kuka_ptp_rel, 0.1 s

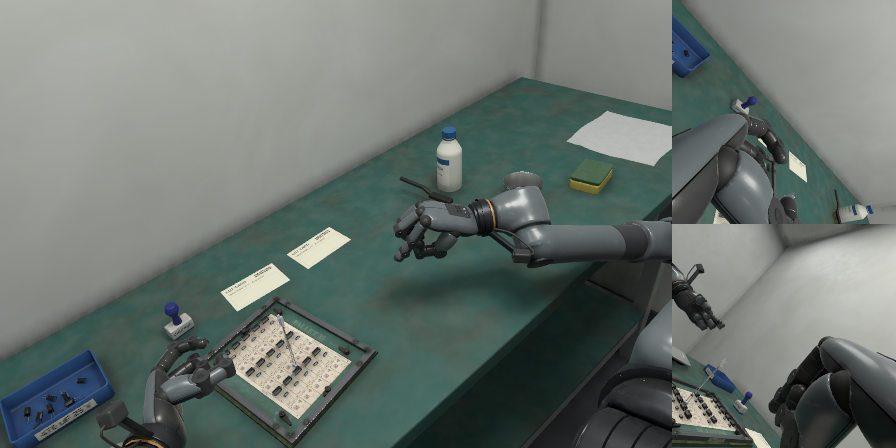R joints 30 40 -43 129 21 -26 31, 518 79 1035, 44 66 -61, 33 51 79, 0, tips 24 43 81, 23 47 124, 6 44 75, -13 40 67. L joints -15 76 17 84 -28 62 -158, 511 427 1091, 14 -99 -2, -94 -14 31, 21, tips 17 -20 107, 26 -72 109, 6 -44 75, -13 -40 67. Torso joints 574. Camera 16 528 1607, 68 -44 -59, -62 -77 -14

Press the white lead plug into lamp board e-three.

R: PTP_REL {A1 -1.85, A2 -0.77, A3 1.04, A4 1.39, A5 -2.34, A6 -1.33, A7 0.49}
L: PTP_REL {A1 -0.04, A2 0.05, A3 0.08, A4 0.02, A5 0.01, A6 0.00, A7 0.07}
L: GRIP(21.7)
